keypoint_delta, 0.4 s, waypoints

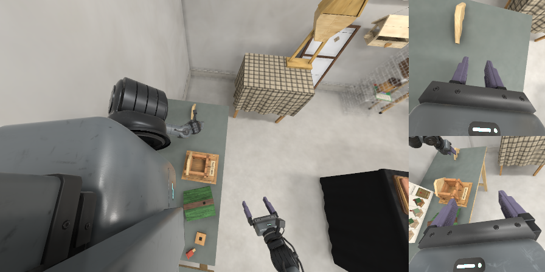R 237 710 -58, -17 58 80, 98 5 17, 94. L -44 907 461, 8 82 56, 99 0 -15, 38. Base. Camera 1043, 0 93 37, 100 0 0

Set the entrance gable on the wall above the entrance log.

R500500500 L441556636503488516503488516
